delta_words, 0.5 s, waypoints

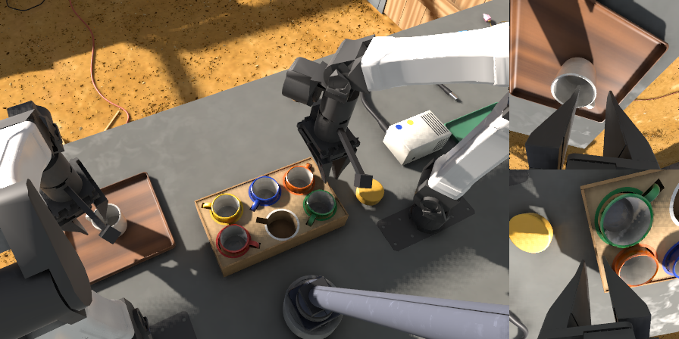R 143 650 403, -6 100 -4, -91 -7 -41, 22. L -303 650 302, -7 99 9, -77 0 -64, 36. Camera 714, -1 84 54, 100 1 0

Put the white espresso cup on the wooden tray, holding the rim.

R right 29 up 60 away 14 close 1 L right 1 up 69 near 2 tipaway 0
